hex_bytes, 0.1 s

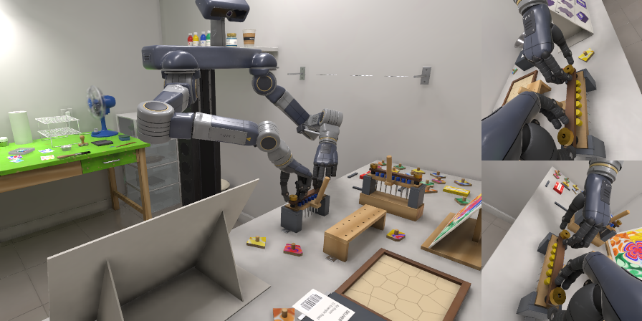R 163 398 909, 0 100 -1, 87 0 50, 34, tips 15 22 124, 23 71 125, 7 71 126, -10 40 66, -22 39 59. L 268 397 1011, 0 100 0, 34 0 94, 33, tips 15 -23 124, 24 -71 125, 7 -71 125, -10 -40 66, -22 -39 59. Base. Camera 509, 0 29 96, 100 1 0

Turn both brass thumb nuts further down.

8027FA7FF8018025B3A528008008008008008008008008008008008008008008008017FD8047FD8005B6A98800800800800800800800800800800800800800800800800800800
